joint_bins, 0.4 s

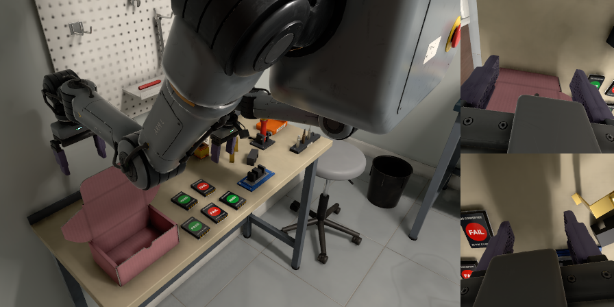R joints 8 0 0 78 -14 -79 12, 495 -213 71, 11 5 -99, 3 -100 -5, 66. L joints 32 -2 -5 66 4 -98 1, 607 205 208, 0 0 -100, 0 -100 0, 94. Torso joints 704. Base. Camera -186 516 732, 55 -62 -55, -75 -66 0

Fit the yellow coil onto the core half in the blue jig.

173 136 115 68 146 165 132 180 128 128 128 129 128 128 128 255 128 128 128 128
